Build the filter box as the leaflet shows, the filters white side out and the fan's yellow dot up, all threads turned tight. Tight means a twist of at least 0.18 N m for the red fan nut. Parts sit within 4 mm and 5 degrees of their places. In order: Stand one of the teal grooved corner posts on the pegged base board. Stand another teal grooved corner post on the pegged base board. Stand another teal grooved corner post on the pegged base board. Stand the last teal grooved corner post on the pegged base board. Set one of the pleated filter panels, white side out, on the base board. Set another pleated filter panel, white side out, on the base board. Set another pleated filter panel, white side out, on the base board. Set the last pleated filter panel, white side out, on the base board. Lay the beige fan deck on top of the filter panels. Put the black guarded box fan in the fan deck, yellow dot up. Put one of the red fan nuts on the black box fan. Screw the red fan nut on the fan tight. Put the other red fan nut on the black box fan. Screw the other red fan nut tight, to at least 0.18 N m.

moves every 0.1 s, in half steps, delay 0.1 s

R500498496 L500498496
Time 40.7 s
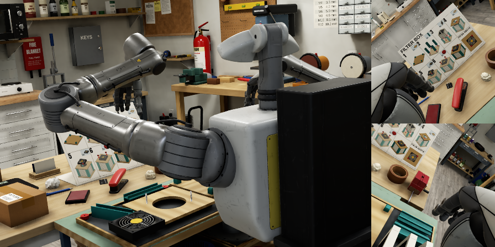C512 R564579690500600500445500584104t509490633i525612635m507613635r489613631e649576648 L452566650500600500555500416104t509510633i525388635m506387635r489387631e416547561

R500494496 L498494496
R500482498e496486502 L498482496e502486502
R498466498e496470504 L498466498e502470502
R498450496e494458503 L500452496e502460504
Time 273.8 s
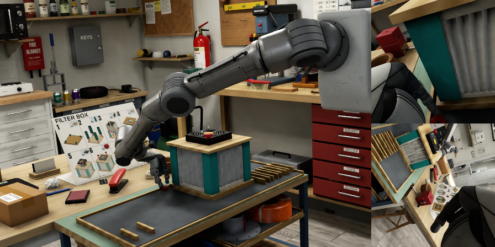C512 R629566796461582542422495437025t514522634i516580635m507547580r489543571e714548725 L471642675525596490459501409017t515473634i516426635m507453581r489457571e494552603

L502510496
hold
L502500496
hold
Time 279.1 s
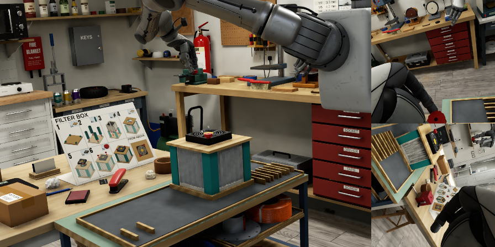C512 R629566796461582542422495437025t514522634i516580635m507547580r489543571e714548725 L510544695525596489459500409011t515468634i516431635m507451567r489453560e493474595

L541586518t500485496
L524602506t500485496
L508612501t500485496
L502614496t500485496
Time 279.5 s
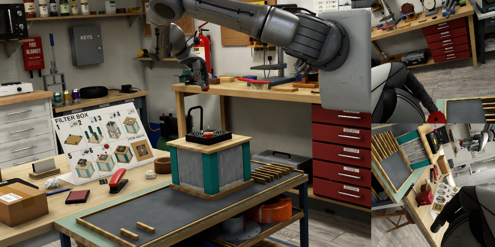C512 R629566796461582542422496437025t514522634i516580635m507547580r489543571e714548725 L516564698525596488459500409011t515468634i516431635m507451567r489453560e491484601

L500610496t500485496
L500602496t500485496
L500582496t500485496
L500556498t500485496
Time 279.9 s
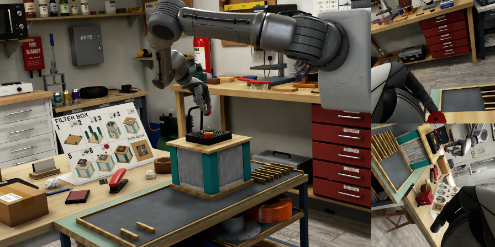C512 R629566796461582542422495437025t514522634i516580635m507547580r489543571e714548725 L516585698525596489459500409011t515468634i516431635m507451567r489453560e489498605

L500530498t500485496
L500512496t500485496
Lt500485496
Lt499485496
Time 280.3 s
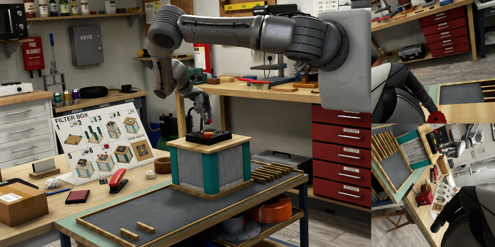C512 R629566796461582542422495437025t514522634i516580635m507547580r489543571e715548725 L516589698525596489459500409011t515468634i516431635m507451567r489453560e489501605

Lt499485496
L498500496t499485496
Lt499485496
L500502496t499485496
L500504496t499485496
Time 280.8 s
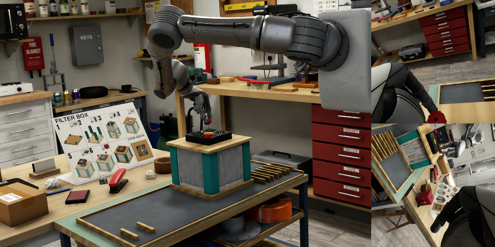C512 R629566796461582542422495437025t514522634i516580635m507547580r489543571e714548725 L516590698525596489459500409011t515468634i516431635m507451567r489453560e488501605

L500506496t499485495
L500508496t499485495
L500508496t499485496
L500510496t499485496
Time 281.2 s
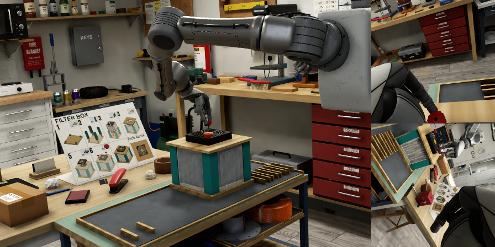C512 R629566796461582542422495437025t514522634i516580635m507547580r489543571e714548725 L516591698525596489459500409011t516468634i516431635m507451567r489453560e488502605

L500508498t499485496
L500506498t499485496
L500504496t499485496
Lt499485496
